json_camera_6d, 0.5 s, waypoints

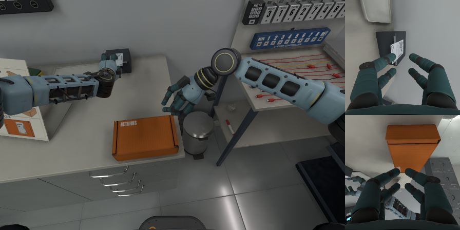R -9 -25 550, -66 50 56, 13 81 -57, 9, tips 19 -13 131, 19 13 131, -19 13 131, -19 -13 131. L -262 -226 739, -13 -57 81, -4 -81 -58, 26, tips 18 21 131, 19 -21 131, -19 -21 131, -19 21 131. Base. Head 0 55. Camera 1492, 0 -57 -82
{"right": {"position": [-0.009, -0.025, 0.550], "rotation": [0.738, 0.302, 0.603, 0.133, 0.812, -0.568], "gripper": 0.009, "thumb": [0.019, -0.013, 0.131], "index": [0.019, 0.013, 0.131], "middle": [-0.019, 0.013, 0.131], "ring": [-0.019, -0.013, 0.131]}, "left": {"position": [-0.262, -0.226, 0.739], "rotation": [-0.990, 0.111, -0.084, -0.042, -0.814, -0.580], "gripper": 0.026, "thumb": [0.018, 0.021, 0.131], "index": [0.019, -0.021, 0.131], "middle": [-0.019, -0.021, 0.131], "ring": [-0.019, 0.021, 0.131]}, "base": [0.000, 0.000, 0.000], "head": [-0.004, 0.955]}

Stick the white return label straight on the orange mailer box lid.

{"right": {"position": [-0.009, -0.025, 0.550], "rotation": [0.738, 0.302, 0.603, 0.133, 0.811, -0.569], "gripper": 0.009, "thumb": [0.019, -0.012, 0.131], "index": [0.019, 0.013, 0.131], "middle": [-0.019, 0.013, 0.131], "ring": [-0.019, -0.013, 0.131]}, "left": {"position": [-0.262, -0.224, 0.756], "rotation": [-0.990, 0.112, -0.083, -0.044, -0.814, -0.579], "gripper": 0.026, "thumb": [0.018, 0.021, 0.131], "index": [0.019, -0.021, 0.131], "middle": [-0.019, -0.021, 0.131], "ring": [-0.019, 0.022, 0.131]}, "base": [0.000, 0.000, 0.000], "head": [-0.004, 0.955]}
